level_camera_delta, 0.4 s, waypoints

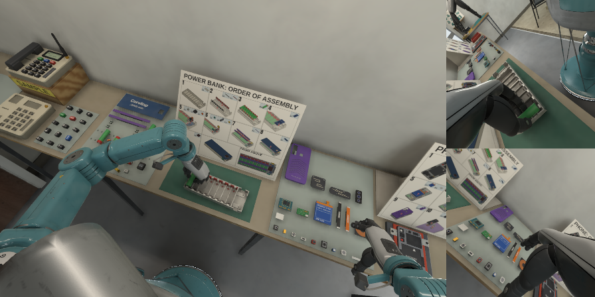R 382 613 76, 0 100 0, 33 0 94, 96, tips 15 -12 123, 21 106 124, 4 106 125. L -72 725 314, -25 96 12, -88 -28 38, 14, tips 16 -32 124, 21 -61 125, 4 -61 126. Base. Camera 1620, 4 86 52, 100 -5 0

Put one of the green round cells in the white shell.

R500500500t500500500 L500500500500500500506t500504500i500497500m500497500 B500500500
